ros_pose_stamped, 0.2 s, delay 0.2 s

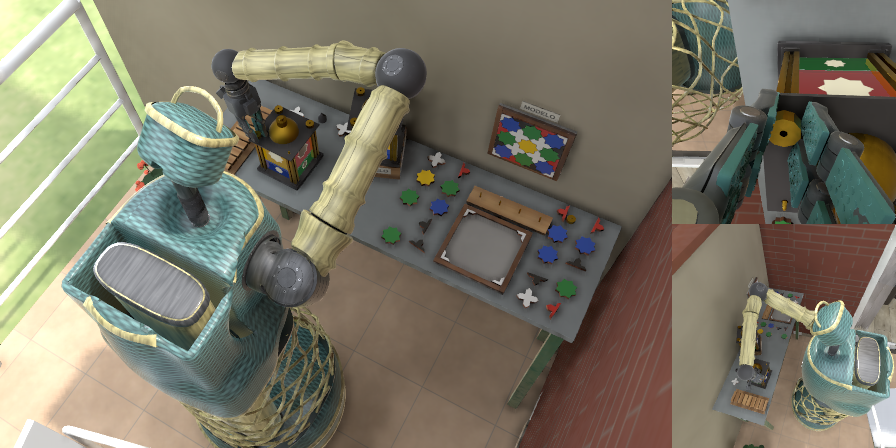R 450 164 187, -7 -22 -97, 95 -32 0, 20. Base. Camera -401 -694 1678, 40 29 -87, 49 -87 -6
pose: {position: {x: 0.4495, y: 0.1636, z: 0.1866}, orientation: {x: 0.807, y: 0.579, z: -0.094, w: 0.066}}
gripper: {position: 0.0200}
base: {forward: 0.0000, left: 0.0000, turn_left: 0.000}

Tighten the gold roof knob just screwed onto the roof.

pose: {position: {x: 0.4503, y: 0.1624, z: 0.1855}, orientation: {x: 0.807, y: 0.579, z: -0.093, w: 0.066}}
gripper: {position: 0.0350}
